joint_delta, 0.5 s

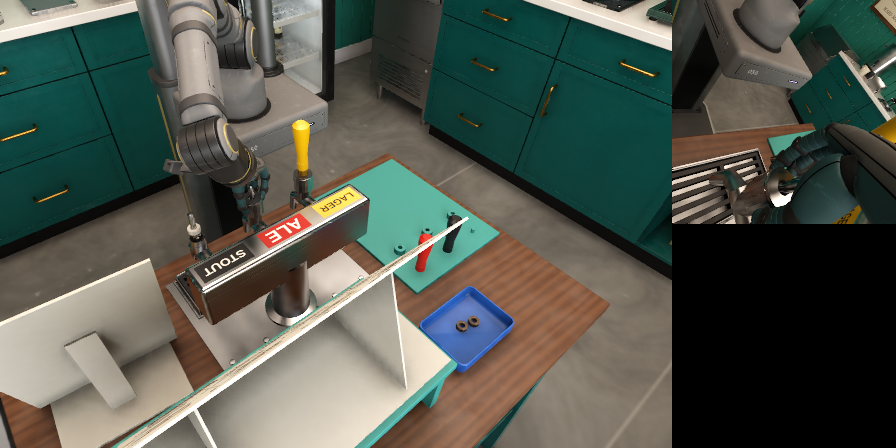R joints 42 43 15 71 8 98 -149, 417 -182 204, 0 -1 -100, -50 87 0, 32, tips 12 14 105, 21 58 106, 6 59 106. Torso joints 553. Base. Camera 968 -458 747, -54 46 -71, 63 77 2

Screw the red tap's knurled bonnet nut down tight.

R581322450774772180835482t502519496i498492498m499491497 B500500500
